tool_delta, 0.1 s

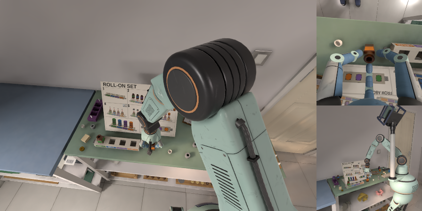R -32 696 298, 1 100 -1, -85 1 53, 39, tips 0 -27 147, 24 14 146, -24 14 146. Base. Camera 1562, 0 78 62, 100 0 0

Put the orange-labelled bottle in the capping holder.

R500500500500500500493t500505500i496498500m503498500
